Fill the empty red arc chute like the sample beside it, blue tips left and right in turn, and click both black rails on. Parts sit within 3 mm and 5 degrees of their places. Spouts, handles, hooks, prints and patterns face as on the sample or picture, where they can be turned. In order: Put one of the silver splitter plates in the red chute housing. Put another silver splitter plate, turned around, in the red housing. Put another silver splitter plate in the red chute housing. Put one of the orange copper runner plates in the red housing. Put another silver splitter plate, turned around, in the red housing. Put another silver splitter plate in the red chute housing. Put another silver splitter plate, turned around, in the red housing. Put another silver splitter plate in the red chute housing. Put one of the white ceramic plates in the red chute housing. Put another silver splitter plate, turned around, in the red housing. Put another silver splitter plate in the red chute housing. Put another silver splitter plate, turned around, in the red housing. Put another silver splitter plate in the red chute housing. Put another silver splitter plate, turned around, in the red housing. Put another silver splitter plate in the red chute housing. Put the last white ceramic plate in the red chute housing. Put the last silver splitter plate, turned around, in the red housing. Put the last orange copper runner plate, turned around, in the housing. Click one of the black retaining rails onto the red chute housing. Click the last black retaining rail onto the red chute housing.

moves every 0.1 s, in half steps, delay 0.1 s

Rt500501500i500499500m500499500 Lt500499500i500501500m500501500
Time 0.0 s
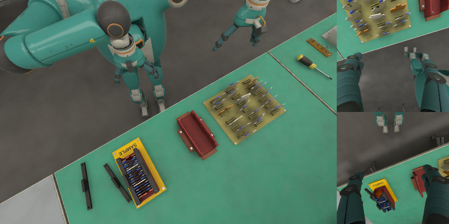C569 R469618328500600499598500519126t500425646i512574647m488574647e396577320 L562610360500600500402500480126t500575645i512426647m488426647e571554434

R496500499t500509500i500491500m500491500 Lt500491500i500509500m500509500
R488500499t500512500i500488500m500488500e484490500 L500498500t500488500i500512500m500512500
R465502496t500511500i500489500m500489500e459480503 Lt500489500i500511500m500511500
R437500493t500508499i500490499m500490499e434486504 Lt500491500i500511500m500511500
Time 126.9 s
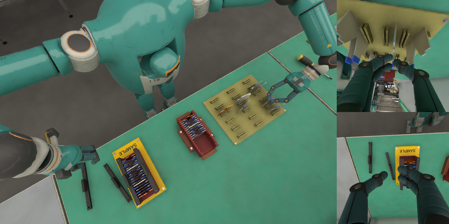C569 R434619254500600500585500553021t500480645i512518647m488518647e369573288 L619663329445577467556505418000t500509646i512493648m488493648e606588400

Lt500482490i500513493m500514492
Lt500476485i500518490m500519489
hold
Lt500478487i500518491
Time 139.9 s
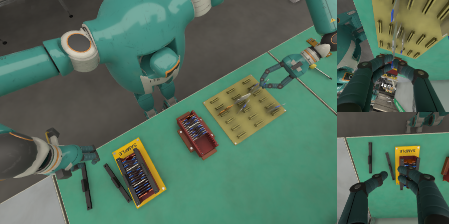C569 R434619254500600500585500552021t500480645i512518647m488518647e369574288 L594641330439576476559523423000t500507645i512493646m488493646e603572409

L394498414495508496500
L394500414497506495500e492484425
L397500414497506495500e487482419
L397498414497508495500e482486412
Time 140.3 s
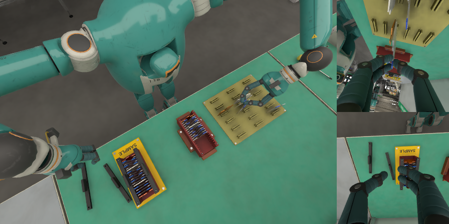C569 R434619255500600500585500553021t500480645i512518647m488518647e369573288 L571641311441577477555518419000t500507645i512493646m488493646e601569394

L396500413495508496500e476490405
L396498413495508496500
L396500416497508495500
L401500419497508495500
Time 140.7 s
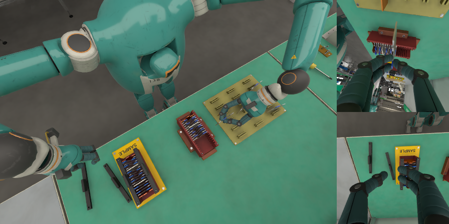C569 R434619254500600500585500552021t500480645i512518647m488518647e369573288 L548641291442579479550514415000t500507645i512493646m488493646e594567372

L408500423495506496500
L432500441497504498500
L459498465
L483500486498502499500
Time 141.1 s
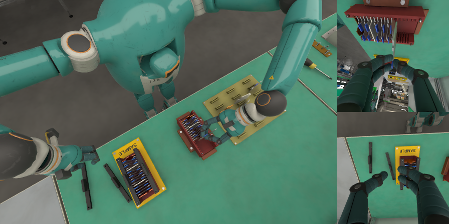C569 R434619254500600500585500553021t500480645i512518647m488518647e369573288 L533641278443580480547512413000t500507645i512493646m488493646e586568357

L495500496
hold
hold
hold
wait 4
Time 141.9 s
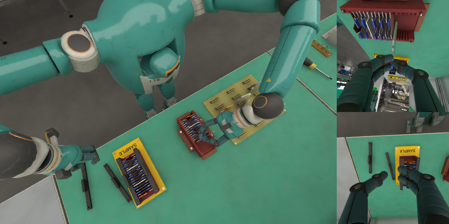C569 R434619254500600500585500552021t500480645i512518647m488518647e369573288 L532641278444580480547511412000t500507645i512493646m488493646e585568356

hold
L499506502500498500500
L497512500498496499500
L498522499500496497500
L500528500
L500528500
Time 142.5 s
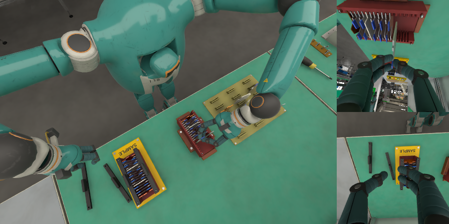C569 R434619254500600500585500552021t500480645i512518647m488518647e369573288 L532645278445581479549510413000t500507645i512493646m488493646e585569356

L500524500t500478487i500518491
L500518500
L498512499
L498508499499500502500
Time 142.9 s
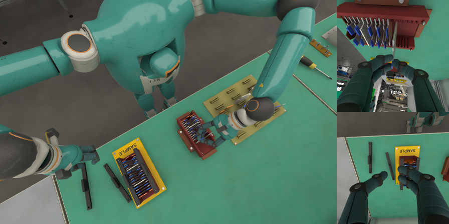C569 R434619254500600500585500553021t500480645i512518647m488518647e369573288 L532650278445581479549510413000t500507645i512493646m488493646e585571354

L502510501498500503500
L503514502498500503500
L503518502499500504500
L503522502499500504500
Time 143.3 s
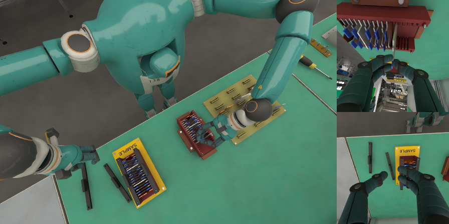C569 R434619254500600500585500553021t500480645i512518647m488518647e369573288 L532652278443579478548510413000t500507645i512493646m488493646e587574355

L502526501
L500524500e498510496
L500522500e497508495
L500514500e500506497
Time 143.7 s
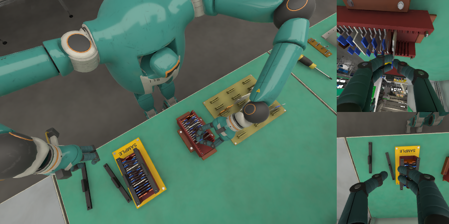C569 R434619254500600500585500553021t500480645i512518647m488518647e368573289 L532658278442578477548510413000t500507645i512493646m488493646e587577354

L500510500e501506498
Le502502501
hold
hold
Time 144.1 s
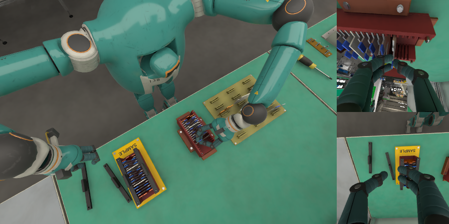C569 R434619254500600500585500553021t500480645i512518647m488518647e368573288 L532659278442578477548510413000t500507645i512493646m488493646e587578354

hold
Lt500483491i500514493m500514493
L500498500t500494497i500505498m500505498
L500496500t500501500i500499500m500499500
L500496500t500502500i500498500m500498500
L500494500t500503500i500497500m500497500
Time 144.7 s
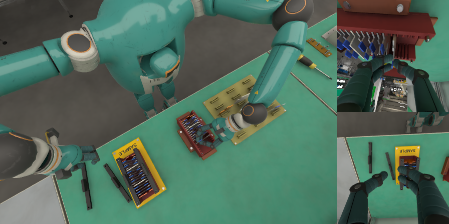C569 R434619254500600500585500553021t500480645i512518647m488518647e369573288 L532659278442578477548510413000t500509645i512492646m488492646e587578354

L500492500t500503500i500496500m500496500
L500482500t500503500m500497500
L500472503t500503500i500497500m500497500
L508462509t500503500
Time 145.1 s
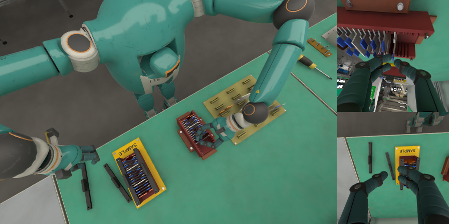C569 R434619254500600500585500553021t500480645i512518647m488518647e369573288 L533656278442578477548510413006t500512645i512488646m488488646e587576355

L521462519499498502500i500498500
L548474543497498500500t500502500
L571492568498496499500i500499501m500499501
L589500585498494499500e546488597
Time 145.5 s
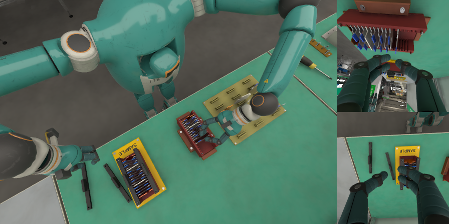C569 R434619254500600500585500553021t500480645i512518647m488518647e369573288 L540649285443578475550509414011t500514645i512487646m488487646e594572367

L595500590497496500500e543492607
L598498592499496502500
L598502592500496500500
L600500593498494499500
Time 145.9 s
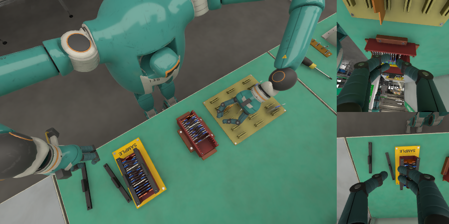C569 R434619254500600500585500552021t500480645i512518647m488518647e368573288 L561649305444578472553508416012t500515645i512486647m488486647e602571391

L597500594498494499500
L598500592497496500500
L599500591499496502500e495506590
L601500592500494500500e491504577
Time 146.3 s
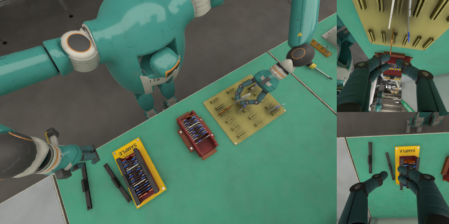C569 R434619255500600500585500553021t500480645i512518647m488518647e368573289 L582649326445577468557506418012t500515645i512486647m488486647e603574414

L596502588498494499500e489502565
L585508580e492506552
L567512563500498500500
L542516538500498500500
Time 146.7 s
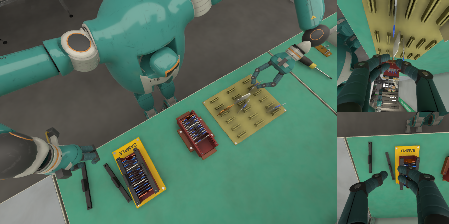C569 R434619255500600500585500552021t500480645i512518647m488518647e369574288 L602650345446577465560505420012t500515645i512486647m488486647e601575426

L519520515
L506516505
hold
hold
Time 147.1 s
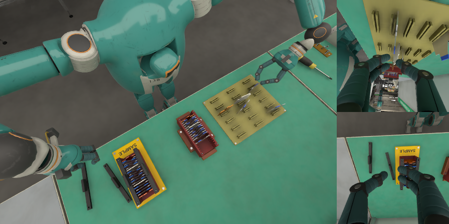C569 R434619254500600500585500553021t500480645i512518647m488518647e369573288 L606653349447577465560505420012t500515645i512486647m488486647e601576426

hold
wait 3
L500510500
L500522500
L500534500
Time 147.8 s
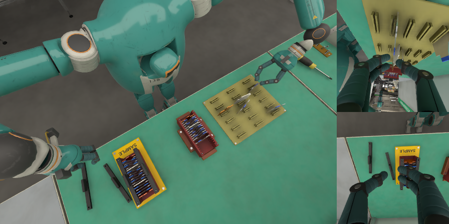C569 R434619254500600500585500553021t500480645i512518647m488518647e369573288 L606656349446577465560505420012t500515645i512486647m488486647e601576425

L501538498
L500530500
L500520500
hold
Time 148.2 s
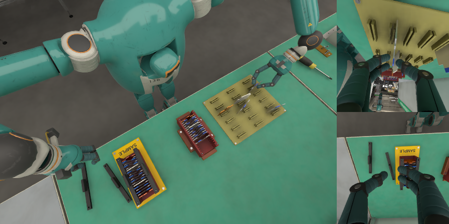C569 R434619254500600500585500553021t500480645i512518647m488518647e369573288 L606662349446577465560505420012t500515645i512486647m488486647e602578423

hold
hold
Lt500496501i500506500m500506500
hold
Lt500495500m500506499
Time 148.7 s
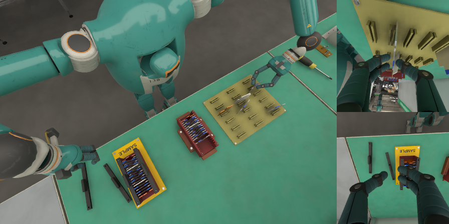C569 R434619254500600500585500553021t500480645i512518647m488518647e369573288 L606662349447577465560505420008t500514646i512488647m488488647e602578423

Lt500494500i500506500m500506500
Lt500494500m500505500
Lt500495498i500504498m500504498
L500494500t500486492i500510494m500511494
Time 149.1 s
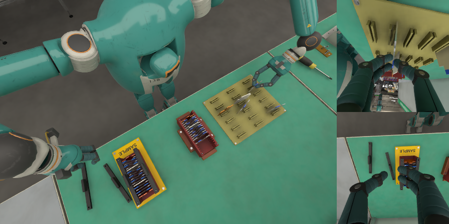C569 R434619254500600500585500552021t500480645i512518647m488518647e369573288 L606662349447577465560505420000t500509647i512493648m488492648e602578423

L500484500t500478486i500517490m500518490
L500458500t500477485i500518490m500519490
L498426499498500499500t500477486i500518491m500519490
L487412490496510489500t500478487
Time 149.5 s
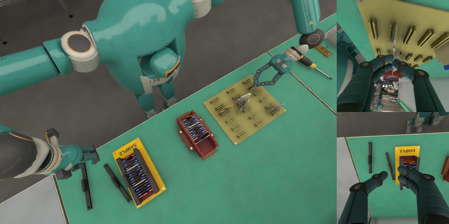C569 R434619254500600500585500553021t500480645i512518647m488518647e369573288 L606656349447577464560505420000t500507645i512494646m488493646e601576426

L471418475490528474500
L455440454484550459500
L439470439479572446500e502478466
L427490428480586438500e509472436
